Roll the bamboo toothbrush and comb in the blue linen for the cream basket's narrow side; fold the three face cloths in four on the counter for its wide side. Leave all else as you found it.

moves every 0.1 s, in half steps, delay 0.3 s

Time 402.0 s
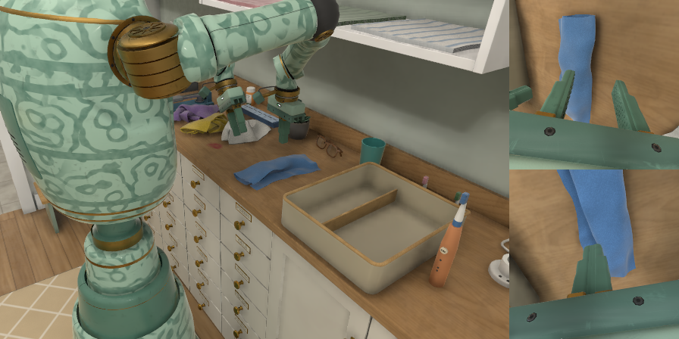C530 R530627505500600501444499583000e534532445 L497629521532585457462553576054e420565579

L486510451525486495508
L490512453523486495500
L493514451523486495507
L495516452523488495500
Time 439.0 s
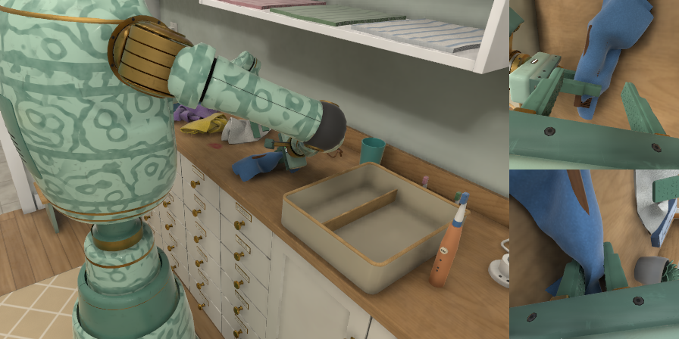C530 R528647519470563572476422558020e538577418 L515627522523579443470561573070e433605543

hold
hold
hold
hold
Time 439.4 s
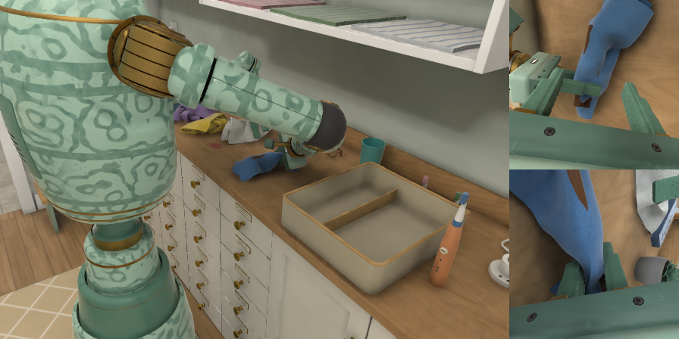C530 R528647519470563572476422558020e538576418 L515627522523579443470561573070e433605543

hold
hold
hold
hold
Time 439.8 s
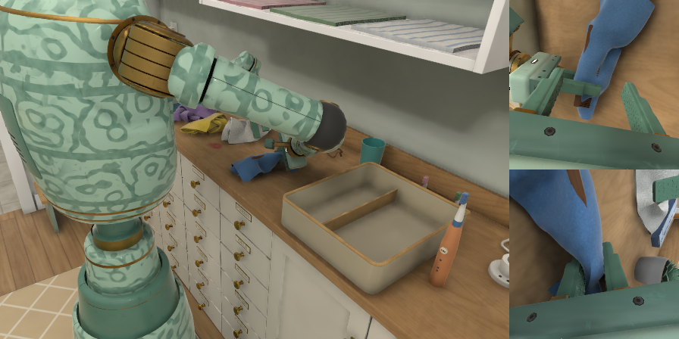C530 R528647519470563571476423558020e538577418 L515627522523579443470561573070e433605543

hold
hold
hold
hold
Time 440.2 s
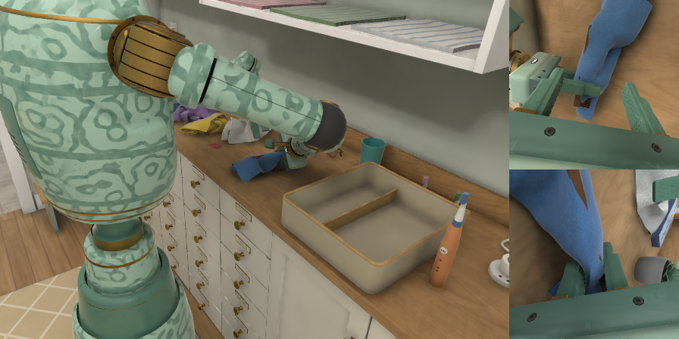C530 R528647519470563572476422558020e538577418 L515627522523579443470561573070e433605543

hold
hold
hold
hold
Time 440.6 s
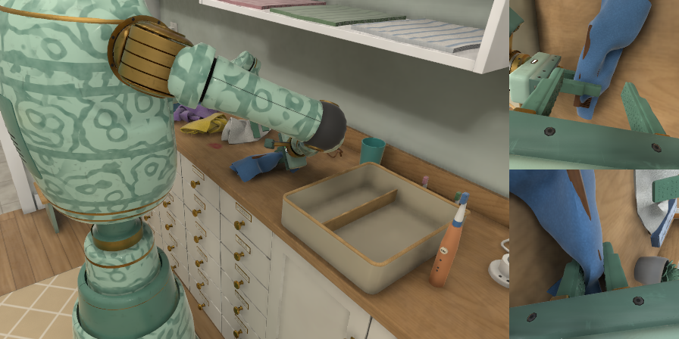C530 R528647519470563572476422558020e538577418 L515627522523579443470561573070e433605543

hold
hold
hold
hold
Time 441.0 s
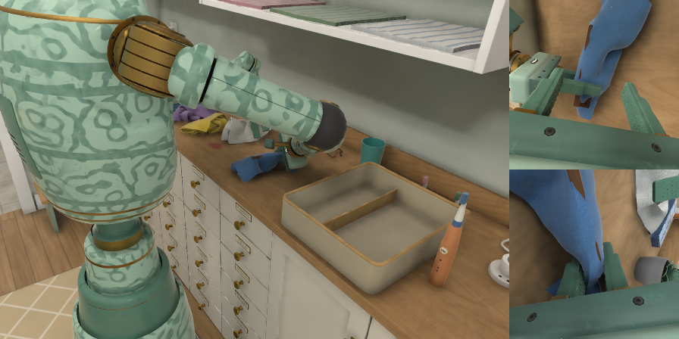C530 R528647519470563572476422558020e538577418 L515627522523579443470561573070e433605543

hold
hold
hold
hold
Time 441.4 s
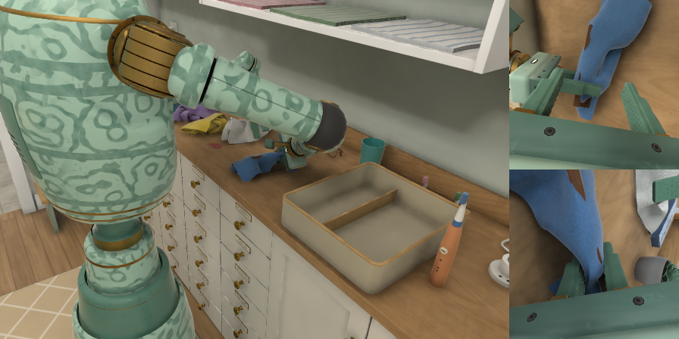C530 R528647519470563572476422558020e538577418 L515627522523579443470561573070e433605543

hold
hold
hold
hold
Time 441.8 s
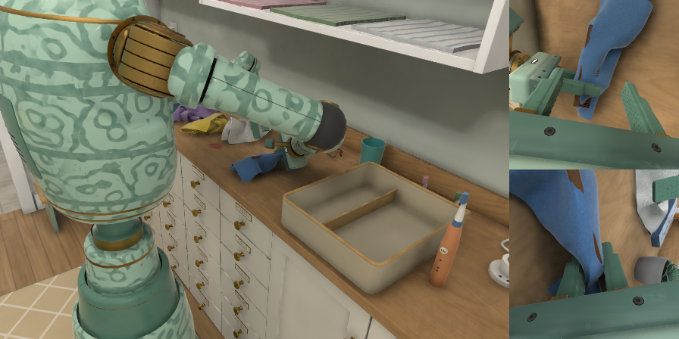C530 R528647519470563572476422558020e538577418 L515627522523579443470561573070e433605543

hold
hold
hold
hold
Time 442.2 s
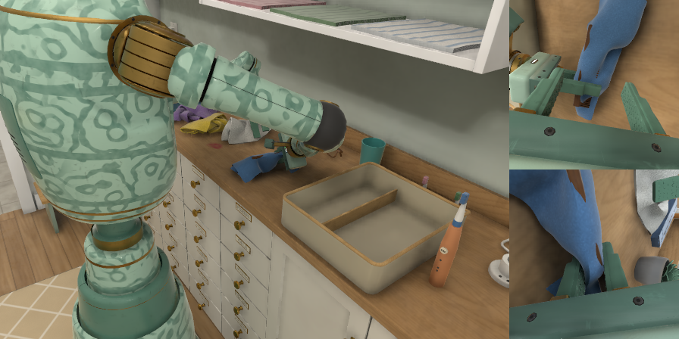C530 R528647519470563572476422558020e538577418 L515627522523579443470561573070e433605543

hold
R499500502496500499500
R499496502492500498500
R501492503489498494500
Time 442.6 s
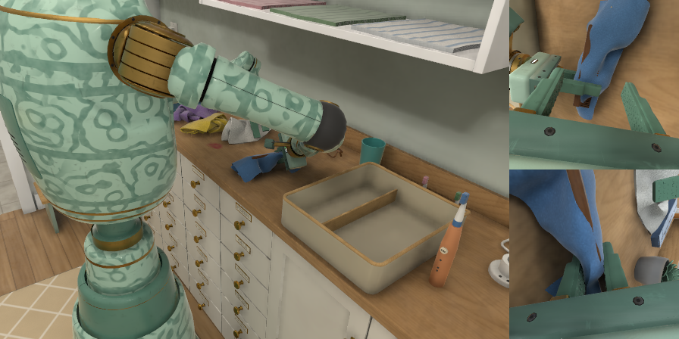C530 R528647519470563572476422558020e538577418 L515627522523579443470561573070e433605543

R502494501489498494500
R502494501489498496500
R502494501487498496500
R503492499485498493500
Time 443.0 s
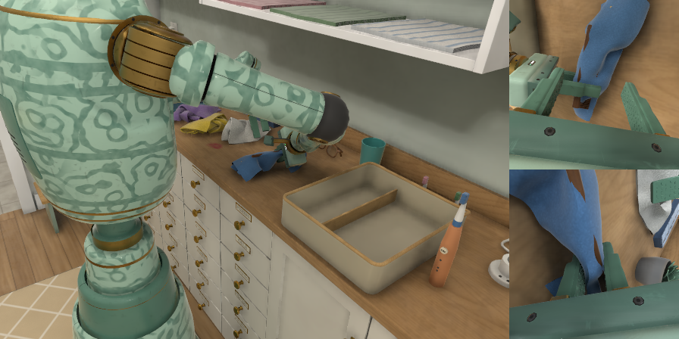C530 R528645520471568568473427562020e540570421 L515627522523579443470561573070e433605543

R503492499483498493500
R501492498482496492500
R503492497482496492500
R504494495482496490500
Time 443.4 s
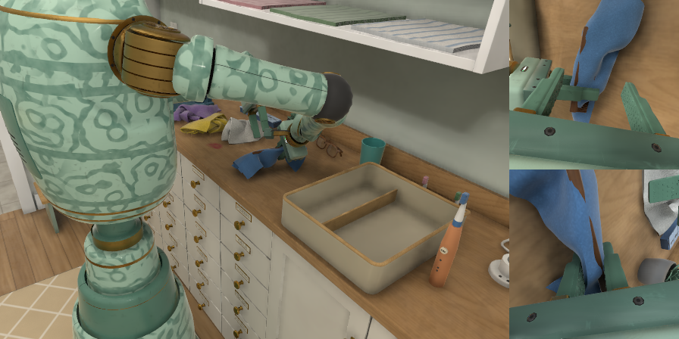C530 R528644519473574561470433568020e541564425 L515628522523579443470561573070e433605543

R502496492480496489500
R504494493478496489500
R504492493478496491500
R504492493478494491500
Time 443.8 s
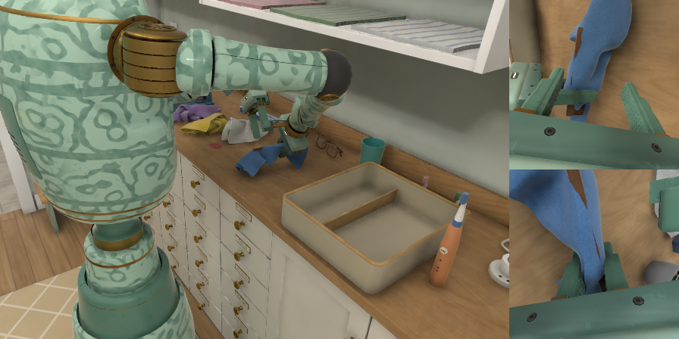C530 R529642519477584549463446576020e541553434 L515628522523579443470561573070e433605543

R505494491478494489500
R505496491480494489500e489474522
R505498491480496489500e491490520
R507498492482496490500e493494517
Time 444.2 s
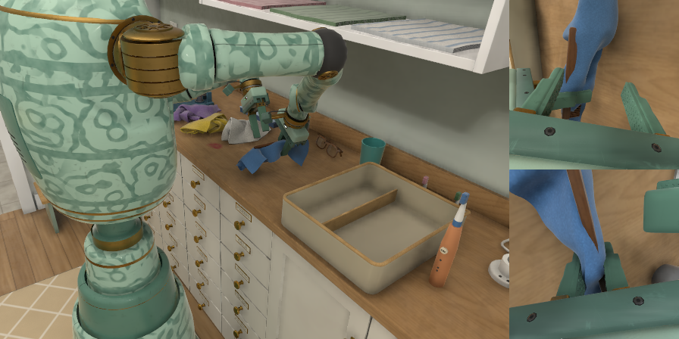C530 R530640517482592534457462582020e538546441 L515628522523579443470561573070e433605543

R507496490482494490500e490486518
R506496489484494491500e490484518
R507498490486494491500e491486514
R507500490488496492500e494492511
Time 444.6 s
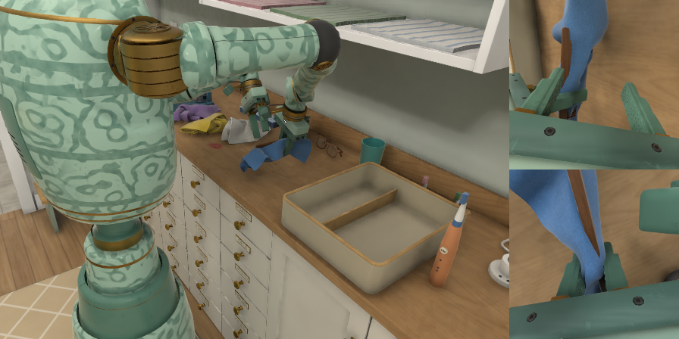C530 R532639515489597520451477584020e536545445 L515627522523579443470561573070e433605543

R508500488488496492500e495492509
R507500490488496492500e495496509
R507500492489496494500
R505500491491496495500
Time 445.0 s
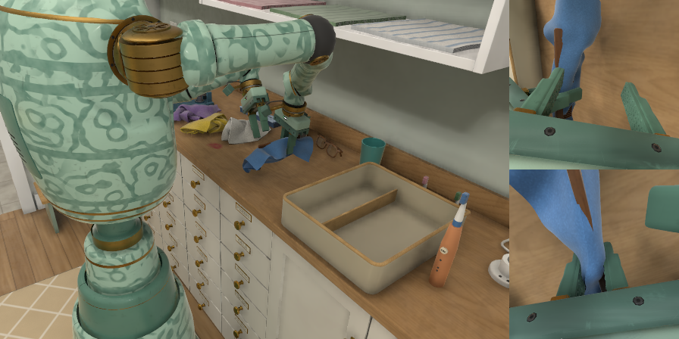C530 R534638513495599509447489584020e534544448 L515628522523579443470561573070e433606543

R505500491493496496500e499496504
R504500495495498496500
hold
hold
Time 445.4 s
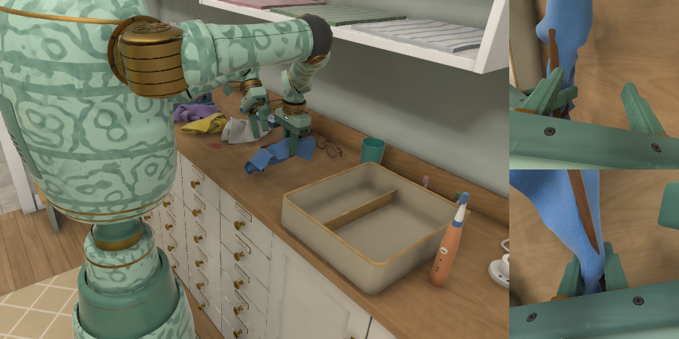C530 R535638511499600502444498583020e533544450 L515627522523579443470561573070e433606543

hold
hold
hold
hold
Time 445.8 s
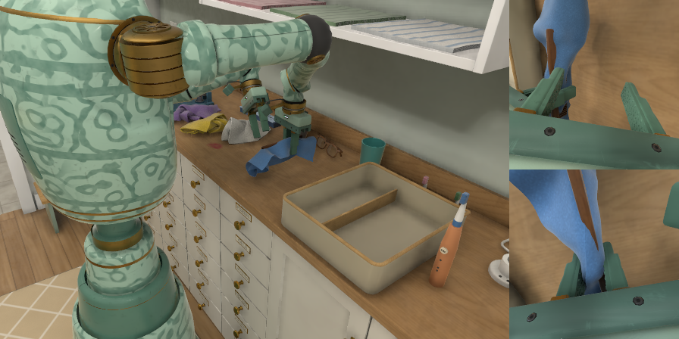C530 R536638511500600500443500582020e533544450 L515627522523579443470561573070e433606543

R498502499
hold
hold
hold
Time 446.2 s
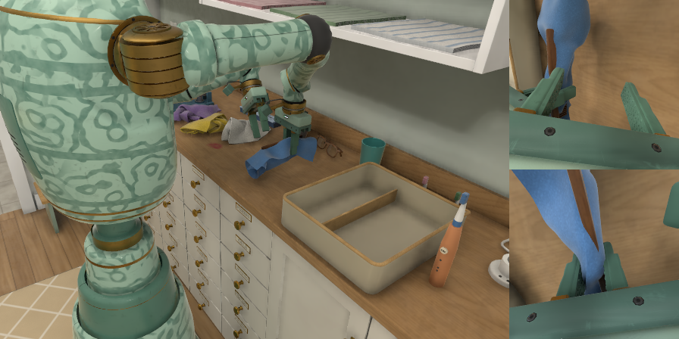C530 R536638511500600500443500582020e533544450 L515627522523579443470561573070e433606543

hold
hold
hold
hold
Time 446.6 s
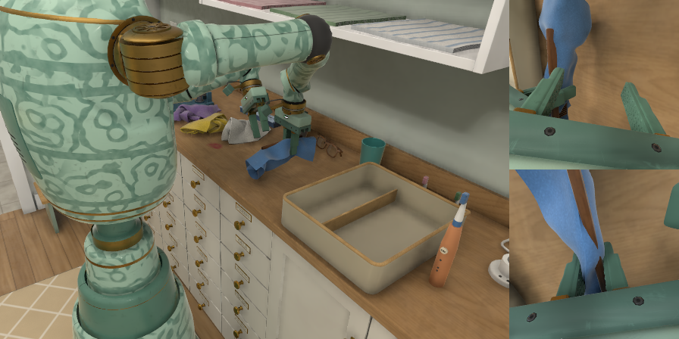C530 R536638510500600500444500583020e533544450 L515627522523579443470561573070e433606543

hold
hold
hold
hold
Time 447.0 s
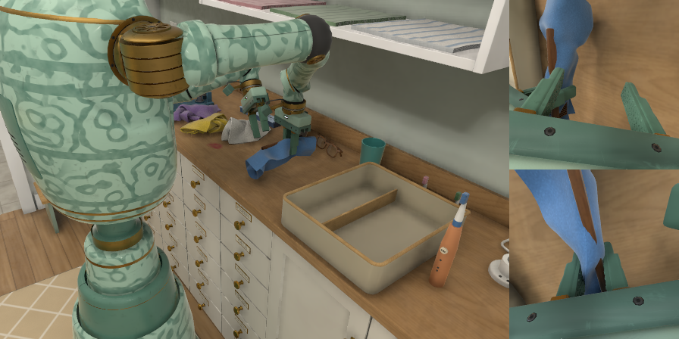C530 R536638510500600500443500583020e533544450 L515627522523579443470561573070e433606543

hold
hold
hold
hold
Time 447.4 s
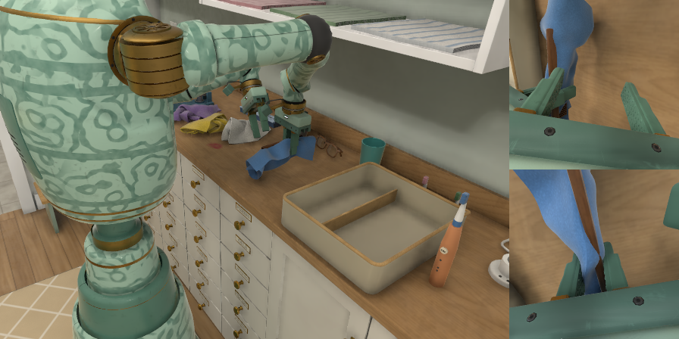C530 R536638510500600500444500583020e533544450 L515627522523579443470561573070e433606543

hold
hold
hold
hold
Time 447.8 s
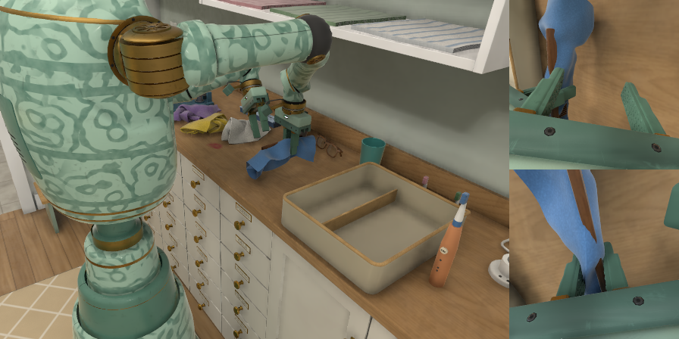C530 R536638510500600500444500583020e533544450 L515627522523579443470561573070e433606543

hold
hold
hold
hold
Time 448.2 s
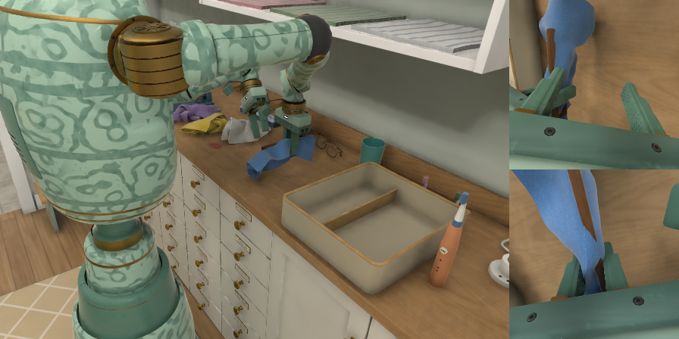C530 R536638510500600500444500583020e533544450 L515627522523579443470561573070e433606543

hold
hold
hold
hold
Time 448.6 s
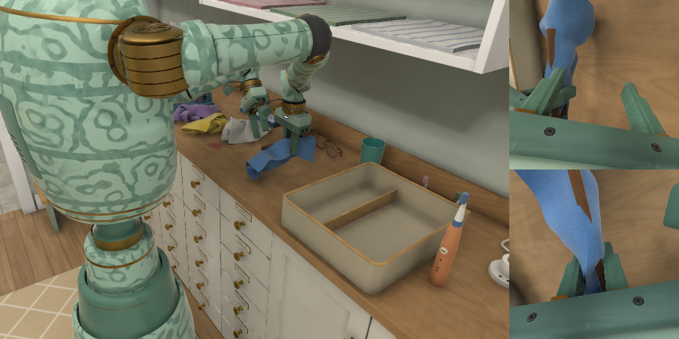C530 R536638510500600500444500583020e533544450 L515627522523579443470561573070e433606543

hold
hold
hold
hold
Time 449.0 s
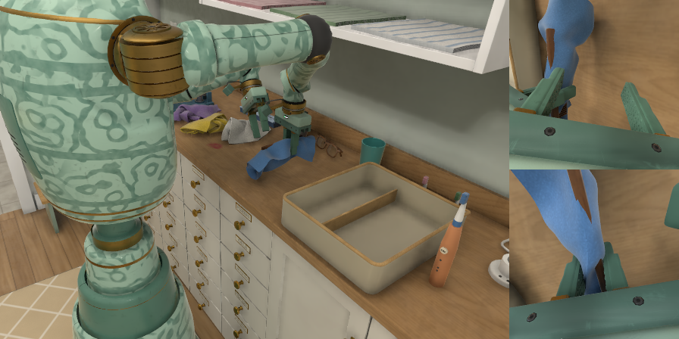C530 R536638510500600500444500583020e533544450 L515627522523579443470561573070e433606543

hold
hold
hold
hold
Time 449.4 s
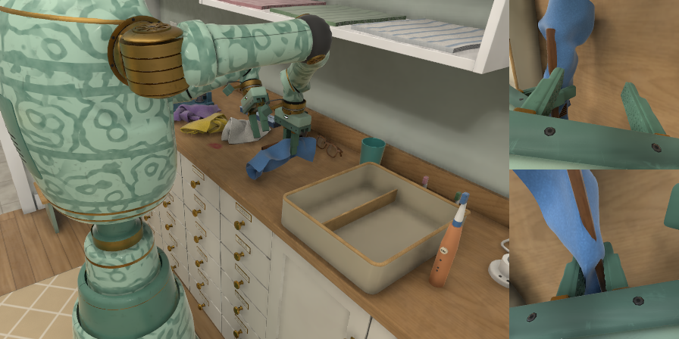C530 R536638510500600500444500583020e533544450 L515627522523579443470561573070e433606543

hold
hold
hold
hold
